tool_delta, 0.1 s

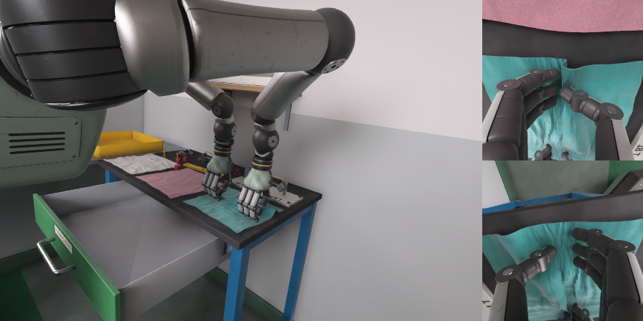R 83 347 702, 0 100 0, -69 0 -73, 20, tips 0 -17 142, 23 21 145, 0 21 145, -23 22 145. L -45 348 820, -2 100 0, 69 1 72, 1, tips 0 6 137, 23 -13 144, 0 -13 143, -23 -15 144. Base. Camera 1153, 3 25 97, 99 -11 0

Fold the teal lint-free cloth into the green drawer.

R500501501500500500519t500489503i500511503m500509502r500507502 L499500500500500500499t500500502i500503500m500504501r500504501 B500500500
